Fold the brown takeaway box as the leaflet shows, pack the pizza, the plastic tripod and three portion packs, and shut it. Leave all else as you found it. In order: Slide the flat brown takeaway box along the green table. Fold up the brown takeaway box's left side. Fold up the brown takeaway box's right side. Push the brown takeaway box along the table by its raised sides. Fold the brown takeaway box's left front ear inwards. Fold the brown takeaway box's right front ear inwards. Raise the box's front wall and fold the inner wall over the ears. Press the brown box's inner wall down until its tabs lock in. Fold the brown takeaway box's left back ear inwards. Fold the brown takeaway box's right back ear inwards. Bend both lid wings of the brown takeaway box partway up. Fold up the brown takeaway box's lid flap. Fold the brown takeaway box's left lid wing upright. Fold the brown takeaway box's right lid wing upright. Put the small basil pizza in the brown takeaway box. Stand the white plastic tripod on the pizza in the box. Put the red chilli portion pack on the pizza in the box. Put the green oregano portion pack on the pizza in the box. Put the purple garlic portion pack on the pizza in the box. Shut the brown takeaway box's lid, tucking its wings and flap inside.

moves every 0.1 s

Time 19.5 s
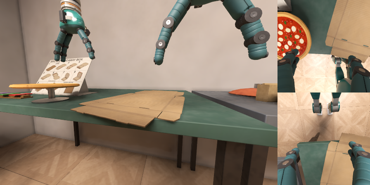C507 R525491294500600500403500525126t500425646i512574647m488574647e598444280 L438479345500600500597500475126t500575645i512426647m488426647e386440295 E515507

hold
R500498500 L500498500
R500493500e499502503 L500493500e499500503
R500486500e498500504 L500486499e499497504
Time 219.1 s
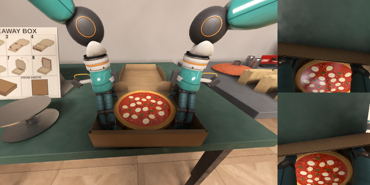C532 R529559313490599500492500400126t500425645i512574646m488574646e597471282 L475559313510599501491500600126t500575646i512426647m488426646e426446287 E499532

R498491500 L502492500
R497489500501499500500 L503489500501501500500
R497489500 L502488500
R498480500 L501479500
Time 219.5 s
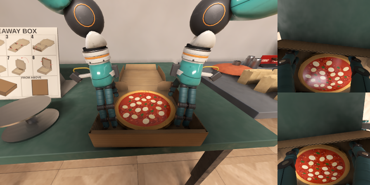C532 R528554313490599501493500400126t500425645i512574646m488574646e597469282 L476554313510599501492500600126t500575646i512426647m488426646e425443286 E499532

R499470500 L500470500
R500464500 L500465501
R501467499e504480496 L499468500
R501481499e502487498 L499481500
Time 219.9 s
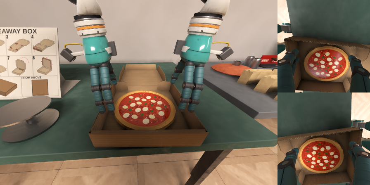C532 R528540313490599502493501400126t500425645i512574646m488574646e599461280 L476540313510599502491499600126t500575646i512426647m488426646e421435282 E499532

R500495500e501496499 L500494500
hold
R500499501
hold
hold
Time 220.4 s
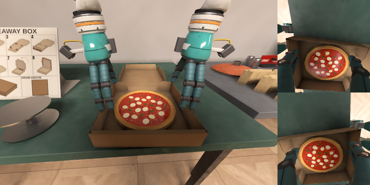C532 R528539313490599501493500400126t500425645i512574646m488574646e599460280 L476539313510599501491500600126t500575646i512426647m488426646e421434282 E499532

R500488500t500509500i500491500m500491500 L500493500t500492500i500509500m500509500
R503477499t500512500i500488500m500487500 L499485500t500488500i500512500m500512500
R519479492t500512500i500488500m500488500 L494483498i500512500m500512500
R536489485500499499500t500509500i500489500m500488500 L488488495t500491499i500511499m500511499
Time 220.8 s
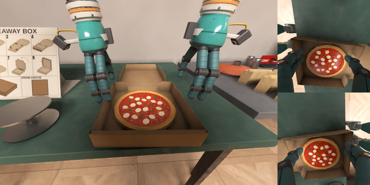C532 R532533312490600501493501400110t500436646i512563647m488563647e603456277 L475534312511599501491499600111t500565646i512437647m488437647e419431280 E499532

R544493483500498498500t500507500i500489500m500488500e532489473 L479491493500501500500t500493500i500511500m500512500
R544493483499498498500t500506500i500488500m500488500 L471494491500502500500t500494500i500511500m500512500e477492487
R544492482499499498500t500506500i500489500m500488500 L467495490499502500500t500494500i500512500m500513500
R544491482500499498500t500506500i500489500m500488500 L467494490500502500500t500493500i500512500m500512500
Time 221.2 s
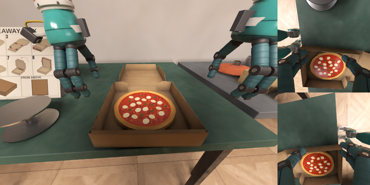C532 R554528303493600501496501400087t500444646i512549647m488548647e617452263 L462530308511599501494500600087t500556646i512452647m488453647e409428274 E499532

R544493482499499498500t500507500i500488500m500488500 L468496489t500492500i500505500m500505500
R544493482499498497500t500508500i500488500m500489500 L468496489500502501500t500492500i500505500m500505500e466506482
R544492483t500509500i500495500m500495500 L467495490t500491500i500504500
R544492483500499498500t500509500i500495500m500496500 L466495490499501500500t500491500e467508478
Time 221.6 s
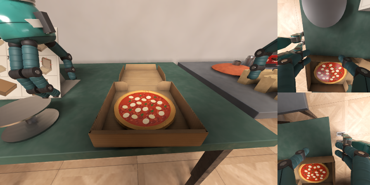C532 R574525295496600501498501400067t500453646i512538647m488537647e628449246 L447528303511599501496499600071t500547646i512458647m488458646e394429266 E499532

R544492482500499498500t500509500 L468495490500502500500t500497500i500505500m500505500e468511477
R544493482499498497500t500509500 L468496489i500501500m500501500e472509476
R544492483t500503499i500494499m500494499 L468495490500501500500t500498500i500502500m500502500e476506475
R541493484500499498500t500502500i500499500m500499500 L470496491499502500500t500489498i500507499m500507499e476509475
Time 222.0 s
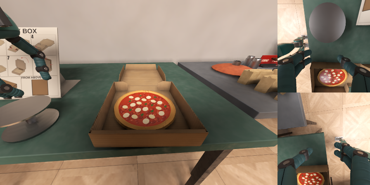C532 R594521288499600500500500400055t500462646i512534646m488534646e633446228 L433526299511599501499500600066t500543646i512461647m488461647e381432254 E499532

R525496490t500505499i500496500m500496500 L481498494t500498500i500501500m500501500e484511485
R508498497t500502500i500502500m500502500 Li500498500m500498500
Rm500502500 Lt500504500
L501499501
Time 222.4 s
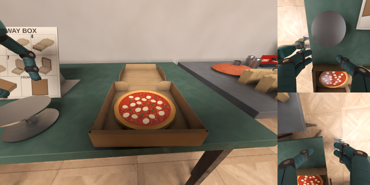C532 R598521286500600501501501400053t500464645i512535646m488534646e634445222 L430526298511599500500500600064t500541646i512461647m488461646e377435250 E499532

hold
hold
hold
R499500500 L500499501
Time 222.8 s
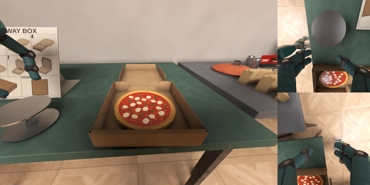C532 R598520286500600501500501400054t500464645i512535646m488535646e634445222 L430526298511599500500500600065t500542645i512460646m488460646e377435250 E499532

hold
hold
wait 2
B501502501
B502505501
